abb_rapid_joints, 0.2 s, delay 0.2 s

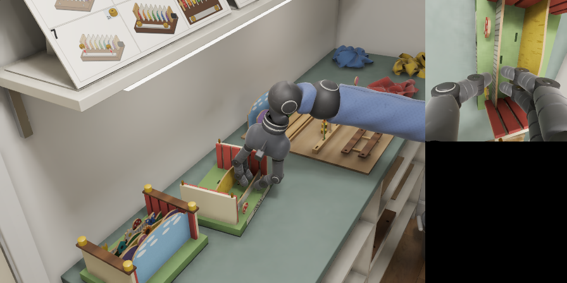R joints 17 13 23 85 -24 -87 36, 803 -610 886, 26 -19 -95, 75 -58 32, 12, tips 0 -18 177, 15 17 178, -15 17 178. Torso joints 943. Base. Camera 1037 319 1595, -12 -84 -52, -98 19 -7
MoveAbsJ [17.0,13.1,23.3,85.4,-23.7,-87.4,36.2], vmax, fine, tool0;
g_MoveTo 12.3;
Set_thumb [0.0,-18.2,177.1];
Set_index [15.2,16.5,177.9];
Set_middle [-15.2,16.6,178.2];
Set_torso [942.7];
Set_base [0.0,0.0,0.0];

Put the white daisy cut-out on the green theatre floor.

MoveAbsJ [15.4,10.3,27.1,92.5,-25.0,-93.1,34.3], vmax, fine, tool0;
g_MoveTo 18.1;
Set_thumb [0.0,-21.3,176.1];
Set_index [15.2,19.5,177.9];
Set_middle [-15.2,19.6,178.2];
Set_base [-0.1,0.0,0.0];
